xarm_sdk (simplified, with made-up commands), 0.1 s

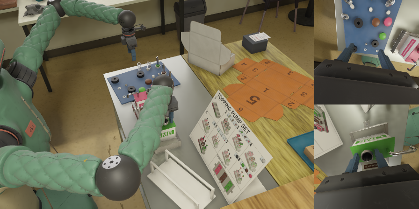R 721 -48 130, 0 0 -100, -99 -17 0, 46. L 626 423 201, 0 0 -100, 17 -98 0, 72. Camera 597 -959 1082, 8 73 -68, 99 -16 -6
right.set_servo_cartesian([721.2, -48.3, 130.4, 179.8, 0.3, -80.4])
right.set_gripper_position(354)
left.set_servo_cartesian([626.0, 422.8, 201.3, 179.8, 0.1, 10.0])
left.set_gripper_position(557)

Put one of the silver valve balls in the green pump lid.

right.set_servo_cartesian([718.4, -57.4, 163.5, 179.9, 0.3, -80.4])
left.set_servo_cartesian([650.1, 428.8, 179.3, 179.8, 0.2, 10.0])
left.set_gripper_position(248)
